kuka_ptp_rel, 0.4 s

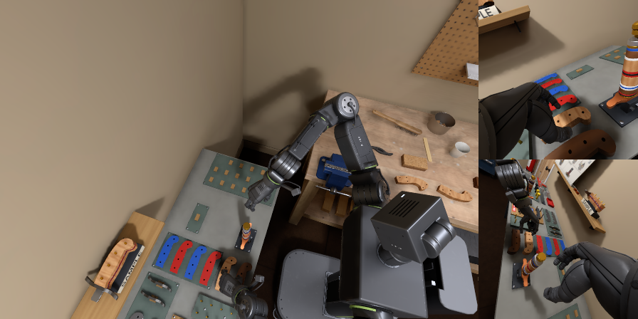R joints 135 52 -116 125 102 -52 29, 432 -105 253, -2 0 -100, 73 68 -2, 42, tips 12 12 105, 20 67 106, 5 66 106, -8 34 54, -18 33 48. L joints 107 58 -124 128 42 -37 96, 474 122 84, 0 -40 -92, -99 12 -5, 24, tips 13 -14 104, 13 -64 106, 6 -36 62, -8 -34 55, -18 -33 50. Torso joints 740. Base. Camera 409 237 1122, 14 -50 -86, -97 -25 -1

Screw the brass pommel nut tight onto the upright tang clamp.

R: PTP_REL {A1 0.00, A2 0.36, A3 0.04, A4 0.21, A5 -0.05, A6 -0.13, A7 -0.09}
R: GRIP(41.8)
R: SET_little({little_x -0.3, little_y 0.0, little_z 0.9})
L: PTP_REL {A1 0.00, A2 -0.05, A3 0.04, A4 0.07, A5 -0.05, A6 -0.11, A7 0.09}
